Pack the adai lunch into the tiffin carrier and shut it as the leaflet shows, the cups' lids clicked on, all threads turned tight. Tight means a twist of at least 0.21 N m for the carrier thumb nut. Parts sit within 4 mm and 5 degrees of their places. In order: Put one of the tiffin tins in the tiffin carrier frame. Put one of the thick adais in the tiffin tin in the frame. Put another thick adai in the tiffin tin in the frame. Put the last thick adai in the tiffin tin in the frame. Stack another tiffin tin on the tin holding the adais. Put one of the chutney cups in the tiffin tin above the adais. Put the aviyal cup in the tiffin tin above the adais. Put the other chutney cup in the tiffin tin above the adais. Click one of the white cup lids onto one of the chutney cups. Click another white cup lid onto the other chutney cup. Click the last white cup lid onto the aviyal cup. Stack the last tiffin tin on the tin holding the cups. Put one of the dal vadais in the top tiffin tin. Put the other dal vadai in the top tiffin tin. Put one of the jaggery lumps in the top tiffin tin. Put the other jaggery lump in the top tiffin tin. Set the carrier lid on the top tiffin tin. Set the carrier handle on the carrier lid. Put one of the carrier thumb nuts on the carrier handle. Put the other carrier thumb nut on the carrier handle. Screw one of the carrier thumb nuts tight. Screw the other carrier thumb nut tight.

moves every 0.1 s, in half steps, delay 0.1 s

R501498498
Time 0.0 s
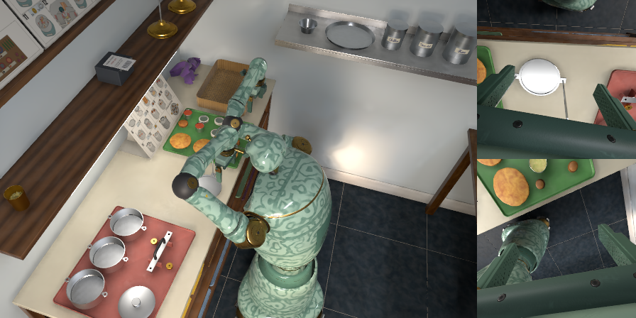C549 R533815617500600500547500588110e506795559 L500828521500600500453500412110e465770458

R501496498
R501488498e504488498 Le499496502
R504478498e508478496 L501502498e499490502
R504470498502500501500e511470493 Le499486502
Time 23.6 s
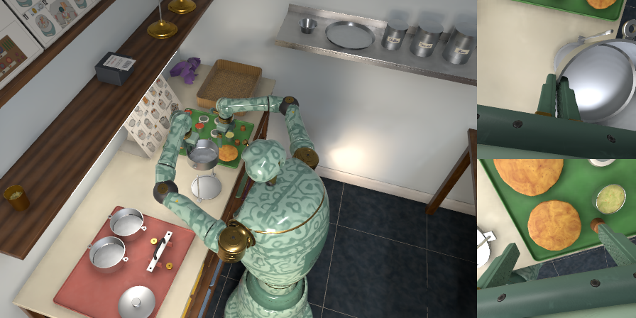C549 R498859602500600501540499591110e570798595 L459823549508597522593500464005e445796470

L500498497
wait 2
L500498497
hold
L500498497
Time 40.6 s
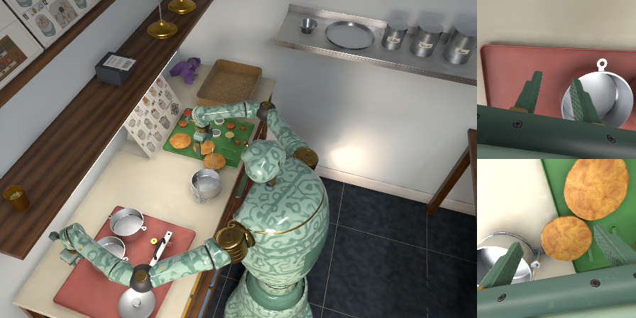C549 R472859586500600500538500593099e544800587 L358858435479597512551500586040e433814394

R537544496
R544554497
R537546496
R523528498
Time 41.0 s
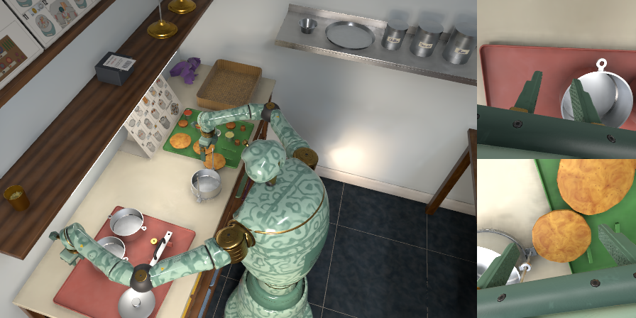C549 R479868585500600500538500593110e549803590 L358857435479597512551500586040e432814394

hold
hold
R501498498
R501502498
R496522505500508500500
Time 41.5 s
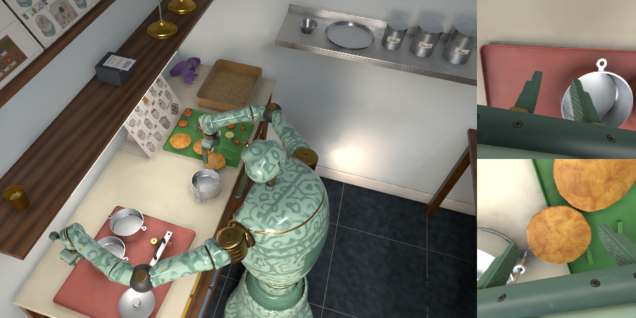C549 R480871585500600500538500593110e551805591 L358857435479597512551500586040e432814394

R491544508500516500500
R491552508500516500500
R495546503500510503500
R500530500
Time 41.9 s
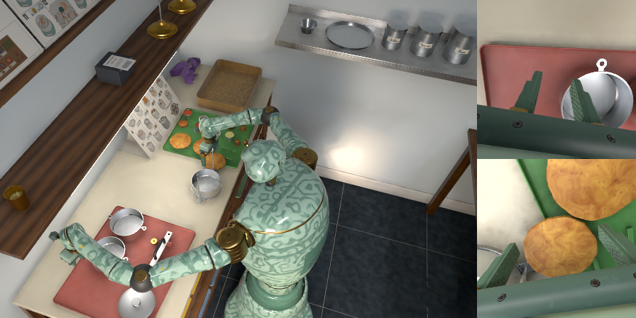C549 R479880587501600500546500589110e549809590 L358858435479597512551500586040e432814394

R505514497500502500500
R505504497
hold
hold
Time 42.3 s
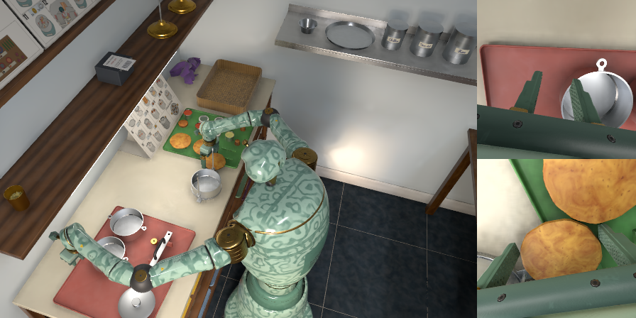C549 R479883586500600500547500588110e549811590 L358857435479597512551500586040e433814394

R502498501500500500489
hold
hold
R501498498
R501492498
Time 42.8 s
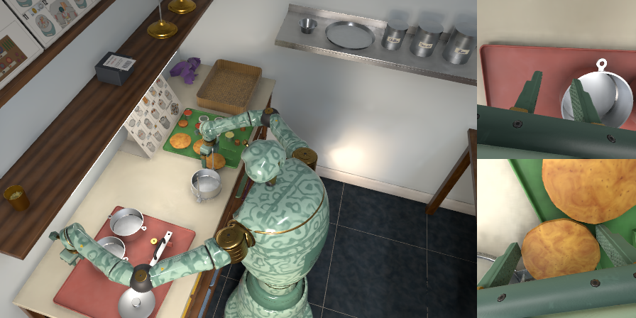C549 R479883586500600500547500588103e549811590 L358858435479597512551500586040e432814394

R498462499
R496428499
R481408495
R462408490
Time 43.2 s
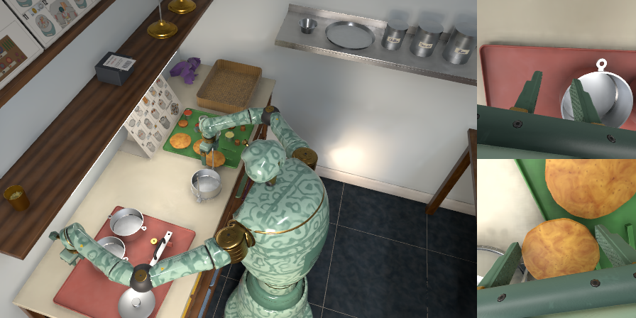C549 R479875586500600500547500588102e550807590 L358858435479597512551500586040e432814394

R435424485
R414446481502500501500
R403468477503498503500
R395484476505498507500
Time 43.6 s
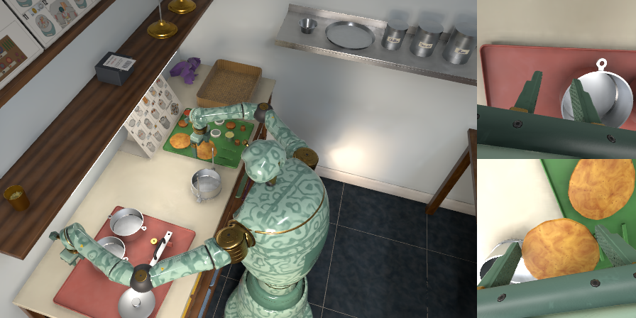C549 R464859583500600500547500588102e533800581 L358858435479597512551500586040e433814394

R393494476509498515500
R391498475511496522500
R396500463512494526500
R409500454512496526500
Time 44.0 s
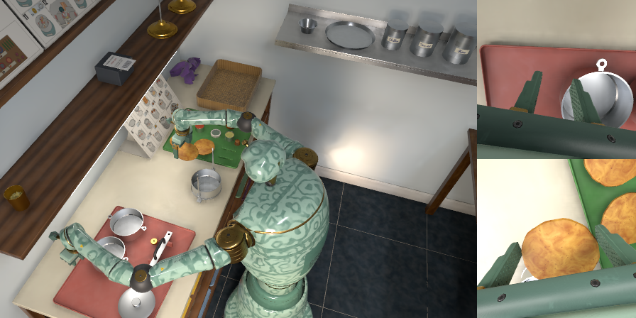C549 R441857578490599505545500589102e517803566 L358858435479597512551500586040e432814394

R455498448512496523500e501490498
R506496445511496522500e537476549
R540498445509496520500e558472565
R564502444508496522500
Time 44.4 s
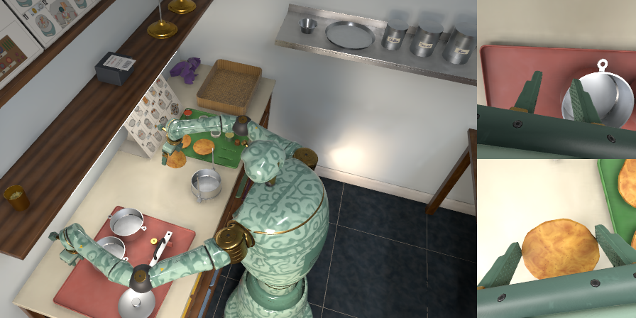C549 R433857568476596513543499590102e519800567 L357858434479597512551500586040e432814394

R583506444508496522500
R593508447508494522500
R596512449508494522500
R596514455508494525500
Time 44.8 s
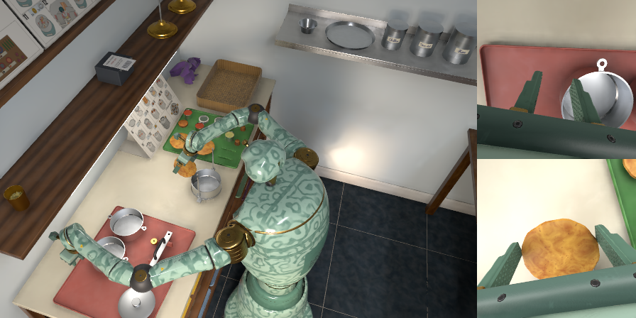C549 R448858557460590518540499592102e533795580 L358858435479597512551500586040e432814394

R594516458509494523500
R585516463508496519500
R568514471504498517500
R540508483
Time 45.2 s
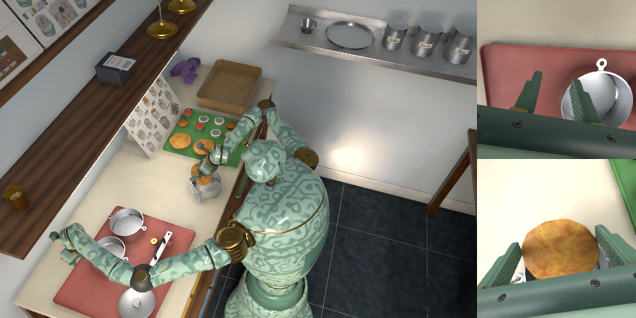C549 R468861548443579523537499593102e545798588 L358857435479597512551500586040e432814394

R515502494500498503500
hold
hold
R504508498
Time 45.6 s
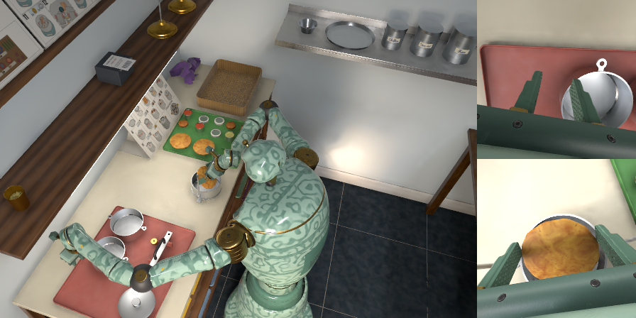C549 R472862546441577523536500593102e546799588 L358858435479597512551500586040e432814394

R507516495
R507528495
R504536498
R502532501
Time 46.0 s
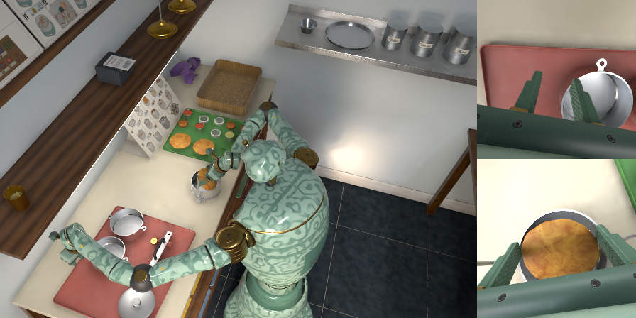C549 R472866546441578523536500593102e546801588 L358857435479597512551500586040e433814394

R500520500
R501508498
hold
hold
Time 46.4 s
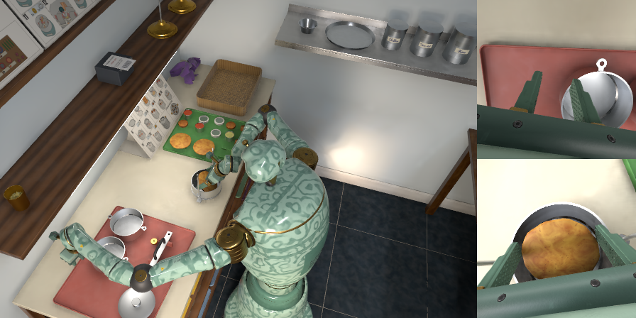C549 R472871546441578523536500593102e545805588 L358857435479597512551500586040e433814394

R501500498500500500508
hold
R500498500
hold
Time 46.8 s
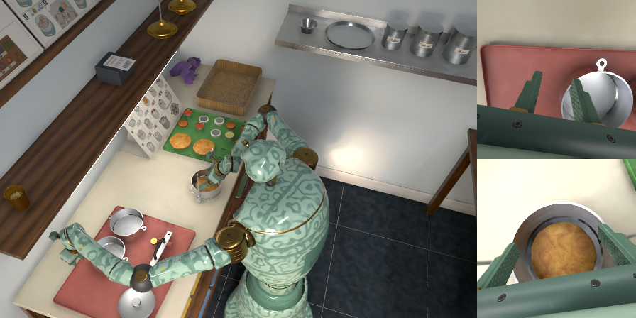C549 R472871546441578523536500593110e545805588 L358857435479597512551500586040e433814394

hold
hold
R502498501500500500490
hold
hold
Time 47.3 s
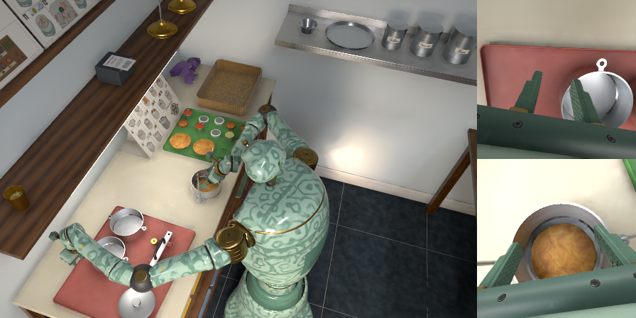C549 R472871546441578523536500593100e546805588 L358857435479597512551500586040e433814394

R501500498
R503490497498500496500e495482496
R505474497496500489500
R510464498494500482490
R517466496490500474500
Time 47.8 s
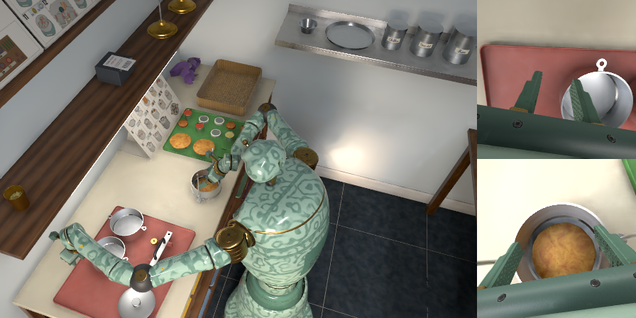C549 R473867546445581521536500593100e545799588 L358857435479597512551500586040e433814394

R522468492489500470500
R527472489489500470500
R531474487489500470500
R531476487490500468500
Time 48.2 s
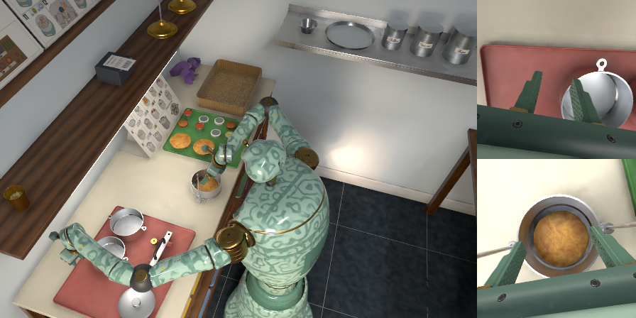C549 R478861544463592514536500593090e546790586 L358858435479597512551500586040e433814394

R534476487490500468500
R534476487489500470500
R527482489489500475500
hold
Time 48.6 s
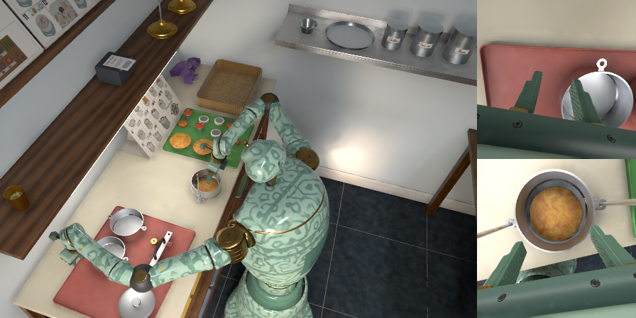C549 R484857541481598507536500593090e545785585 L358858435479597512551500586040e433814394

hold
hold
R503498500
R500502500501500498460
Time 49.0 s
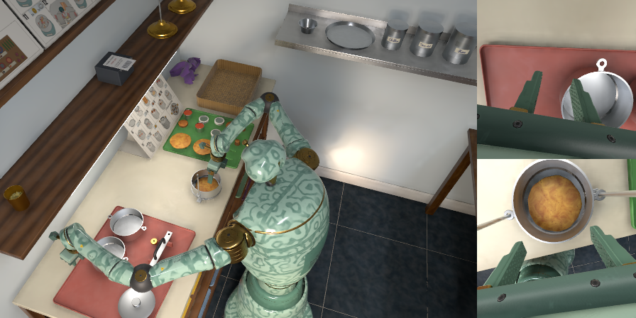C549 R485856541487599505536500593090e545784585 L358858435479597512551500586040e433814394

R486522507498500493460
R470544511495500488460
R462566515493500484483
R463576514494500482500
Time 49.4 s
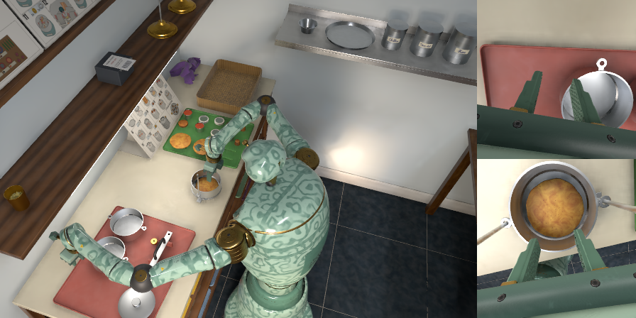C549 R481862542493600502536500593040e542788584 L358857435479597512551500586040e433814394

R477580509496500489500
R489574504
R499556502
R500534500
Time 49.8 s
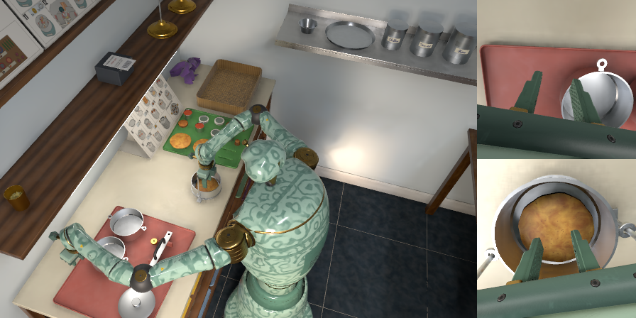C549 R477879544501600500536500593040e534801581 L358857435479597512551500586040e433814394

R497514500
R494502501
R494494501
R499484502
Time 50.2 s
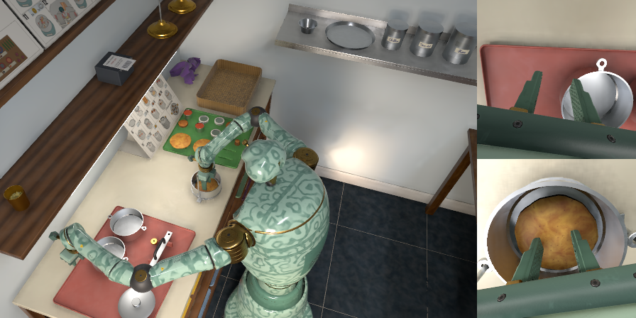C549 R476881544500600500536500593040e533802581 L358857435479597512551500586040e433814394

R502456501
R507430498
R526412490
R545412483
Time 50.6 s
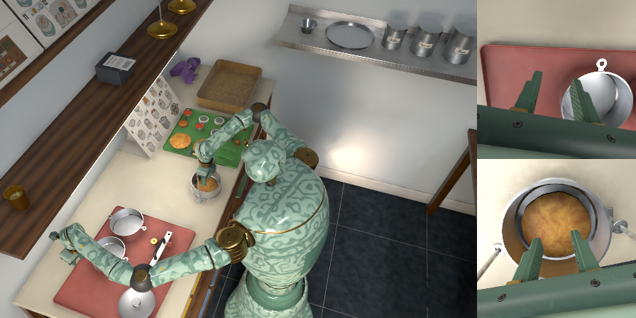C549 R478868544500600500536500593040e536793582 L358858435479597512551500586040e433814394

R552424481
R544444484
R526470490
hold
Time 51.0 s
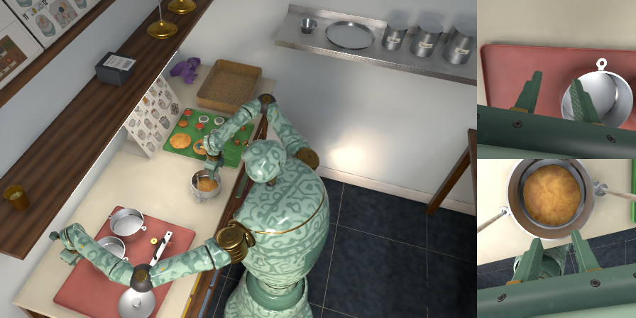C549 R486856541499600500536500593040e542785583 L358857435479597512551500586040e433814394

hold
hold
R499470514501506498540
R495448532501512498540
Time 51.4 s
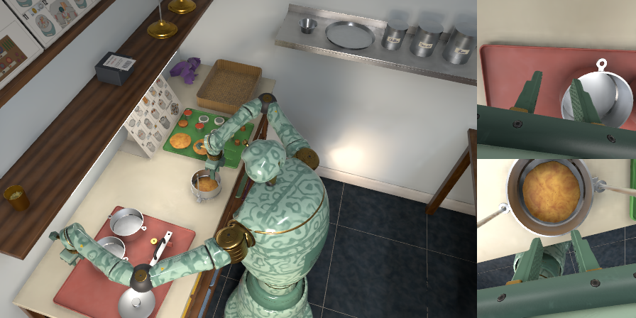C549 R486854542500600500538500593048e543783583 L358858435479597512551500586040e433814394

R487460559500514500540
R483490584500516500531
R481512598500518500500
R482520601500518500500
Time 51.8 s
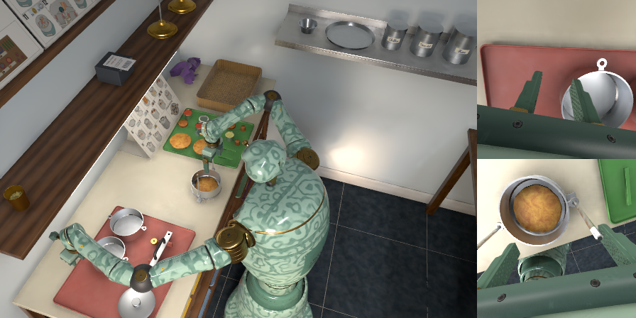C549 R484849555500600500547500588110e547781585 L358857435479597512551500586040e433814394

R484522598502516501500
R490522598502516501500
R496524600502518501500
R500524601502518501500
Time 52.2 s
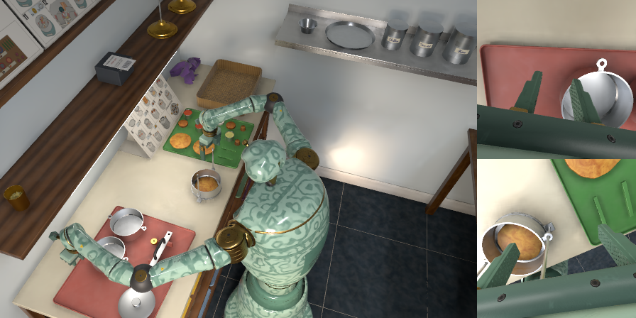C549 R481855579500600499559500581110e551789589 L358857435479597512551500586040e433814394

R507522599502516501500
R512522598502516501500
R521524597502518501500
R525524598503518500500
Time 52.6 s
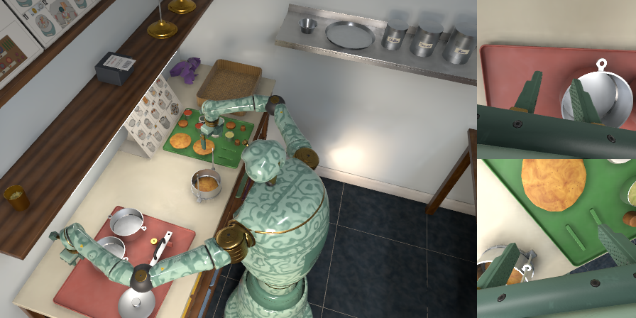C549 R483859597500600499567500574110e553793590 L358857435479597512551500586040e433814394

R525526596503516500500
R524532590502516501500
R520542573502516501500
R515548551502514501500
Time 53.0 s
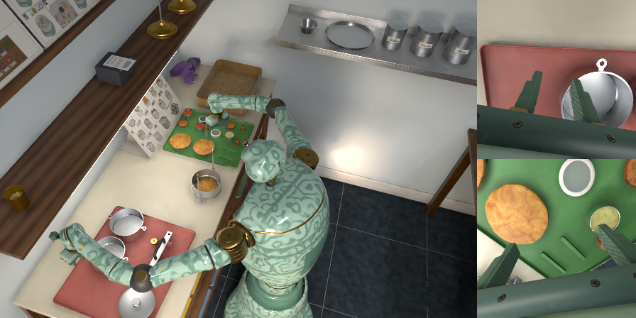C549 R489867618500600499577500564110e555801592 L358857435479597512551500586040e433814394

R507532526
R504510508
hold
hold
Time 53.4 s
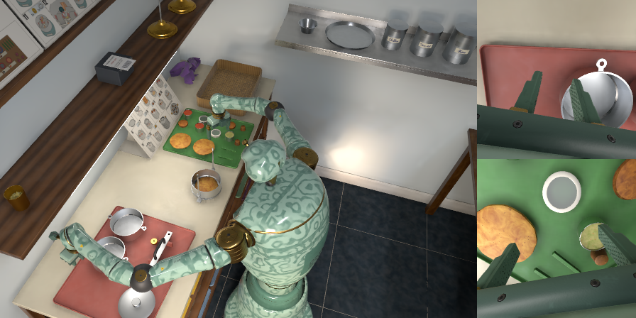C549 R490871622500600500579500562110e554803592 L358857435479597512551500586040e433814394

hold
B501494508
B502483521
B503472535
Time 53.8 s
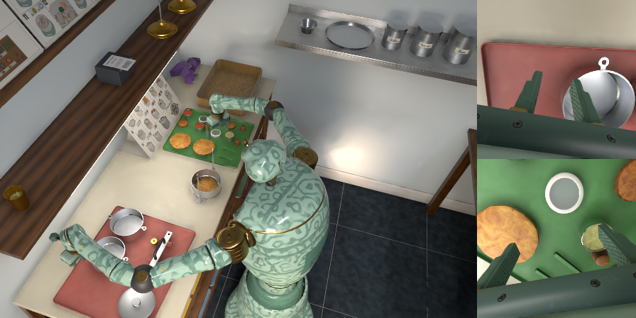C549 R487871622500600500578500563110e554803593 L359858432479597512549500587040e433814394

B505462548
B508453560
B509448568
B509443573
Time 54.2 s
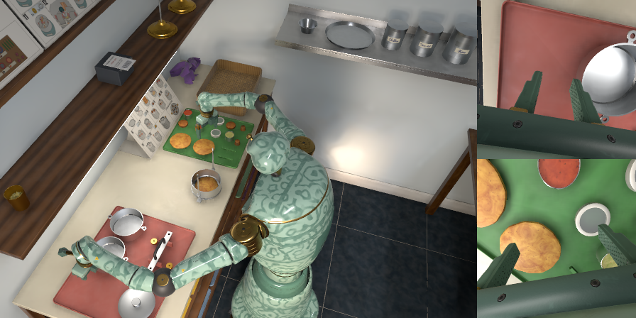C549 R472871624500600500567500574110e543803604 L373858418478597508535500593040e450814391

B510442574
B510444572
B509448568
B507455558
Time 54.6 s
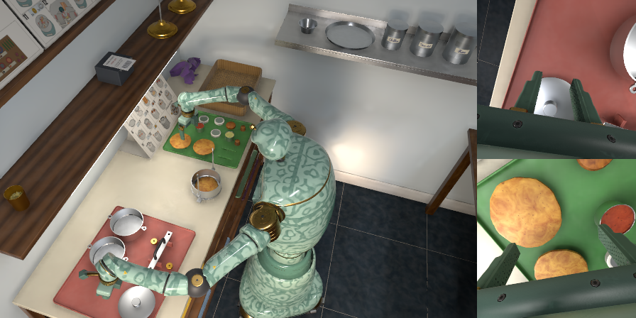C549 R446871623500600500548500588110e517803621 L398857399476597503513500599040e483814391

B505463547
B503473534
B502485519
hold
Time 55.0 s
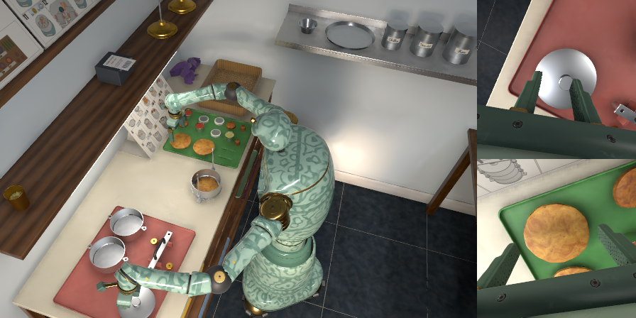C549 R435871621500600500539500592110e507803625 L410857393476597500502500600040e494814393

R500498497
hold
hold
hold
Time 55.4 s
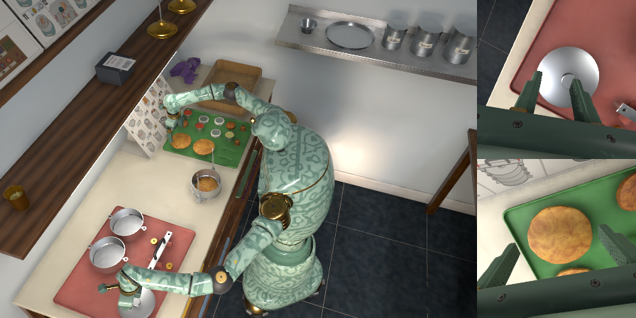C549 R434871620500600500538500592110e505803625 L411857392476597500502500600040e496814394

hold
hold
R495522503
R489544507
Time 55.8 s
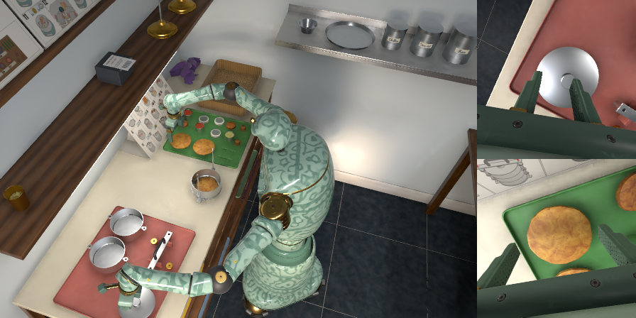C549 R434871620500600500538500592110e505803625 L411857392476597500502500600040e496814394

R491552505500498500500
R493544502
R500528500
R504514498
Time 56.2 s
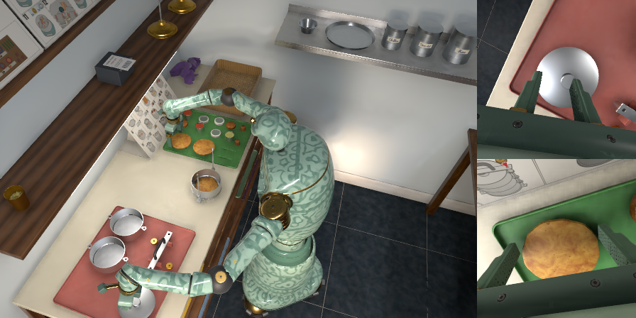C549 R432882621500600500538500593110e503809622 L411857392476597500502500600040e496814394

R507504498
hold
hold
R500498500500500500489
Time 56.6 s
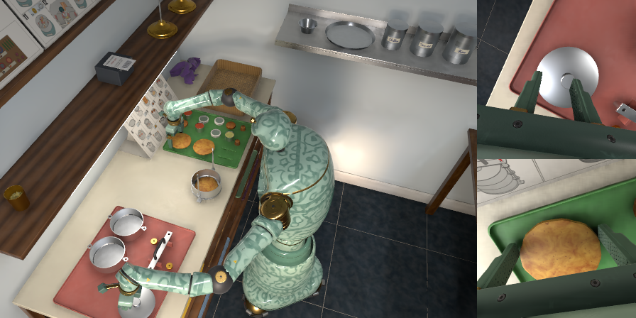C549 R433883621500600500538500593110e503810623 L411857392476597500502500600040e496814394

hold
hold
hold
R501494498
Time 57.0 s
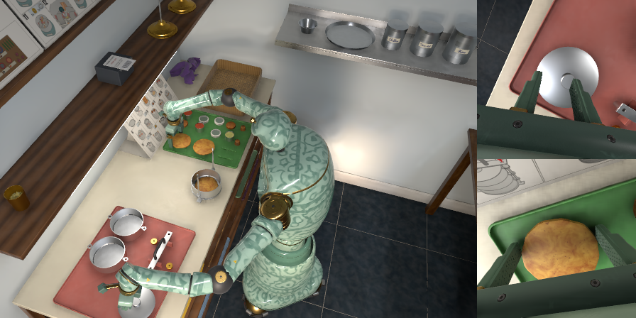C549 R433883621500600500538500593103e503810623 L411857392476597500502500600040e496814394

R504470495502498501500
R505446488502498504500
R514440465502496507500
R523448441502494510500
